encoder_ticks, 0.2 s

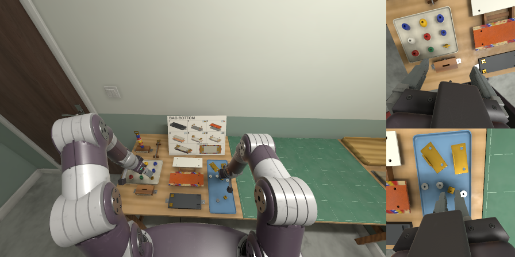R joints -1 33 54 84 -15 -10 8, 462 -173 66, 33 5 -94, 14 -99 0, 20. L joints 23 18 33 108 49 15 -93, 411 290 192, 23 -11 -97, -40 -92 1, 94. Torso joints 806. Base. Camera 25 4 886, 72 2 -69, 3 -100 0
2040,2419,2658,3005,1881,1932,2136,20,2306,2258,2426,3281,2604,2213,991,94,806,0,0,2048

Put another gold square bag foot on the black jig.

2035,2446,2666,2964,1914,1940,2106,20,2306,2259,2425,3280,2604,2213,992,94,805,0,0,2048
